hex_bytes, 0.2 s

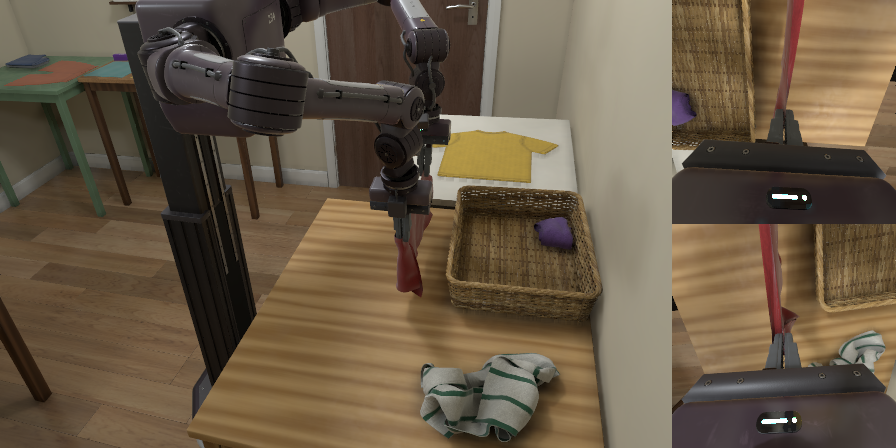R 87 615 894, 4 99 11, 95 -1 -30, 2. L 163 613 1152, -3 99 -12, -96 1 30, 2. Base. Camera 820, -4 54 84, 100 8 0

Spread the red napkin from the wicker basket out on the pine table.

7E98058047FB7FC89EF6F82A80F809800800800FFF800800800
